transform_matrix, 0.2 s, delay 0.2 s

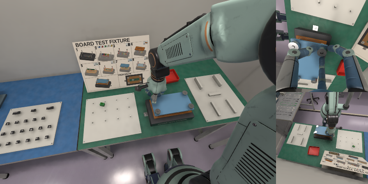R 357 60 120, -1 0 -100, 95 -31 0, 36, tips 0 -26 146, 23 13 147, -22 13 146. Base. Head -10 56. Camera 50 197 643, 55 -10 -83, -17 -98 0
matrix: 0.306 0.952 -0.005 0.357 0.952 -0.306 -0.003 0.060 -0.005 -0.004 -1.000 0.120; gripper: 0.036; thumb: 0.000 -0.026 0.146; index: 0.023 0.013 0.147; middle: -0.022 0.013 0.146
base: 0.000 0.000 0.000
head: -0.175 0.976

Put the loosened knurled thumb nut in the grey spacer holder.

matrix: 0.944 0.329 -0.007 0.357 0.329 -0.944 0.002 0.059 -0.006 -0.005 -1.000 0.120; middle: -0.023 0.013 0.146
